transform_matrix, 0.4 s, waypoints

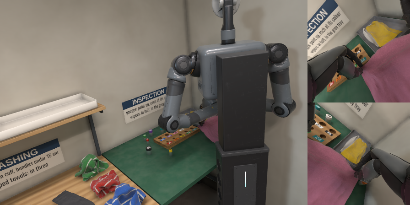R 450 -61 92, 0 1 -100, 81 58 0, 0, tips 16 35 123, 24 49 124, 6 45 63, -14 43 56. L 330 101 90, 0 0 -100, -82 -58 0, 0, tips 17 -39 122, 24 -54 123, 6 -45 63, -14 -43 56. Base. Camera -1007 341 770, 94 4 -34, -1 -99 -13
right matrix: -0.580 0.814 0.001 0.450 0.814 0.580 0.006 -0.061 0.004 0.004 -1.000 0.092; gripper: 0.000; thumb: 0.016 0.035 0.123; index: 0.024 0.049 0.124; middle: 0.006 0.045 0.063; ring: -0.014 0.043 0.056
left matrix: 0.578 -0.816 0.002 0.330 -0.816 -0.578 -0.003 0.101 0.004 0.001 -1.000 0.090; gripper: 0.000; thumb: 0.017 -0.039 0.122; index: 0.024 -0.054 0.123; middle: 0.006 -0.045 0.063; ring: -0.014 -0.043 0.056
base: 0.000 0.000 0.000

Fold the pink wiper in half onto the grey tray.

right matrix: -0.554 0.833 0.016 0.451 0.833 0.553 0.024 -0.059 0.011 0.027 -1.000 0.156; thumb: 0.018 0.042 0.121; index: 0.024 0.043 0.122; middle: 0.006 0.045 0.064; ring: -0.013 0.042 0.057
left matrix: 0.533 -0.846 0.022 0.335 -0.846 -0.533 0.011 0.108 0.002 -0.024 -1.000 0.155; thumb: 0.017 -0.041 0.122; index: 0.024 -0.052 0.122; ring: -0.013 -0.043 0.056
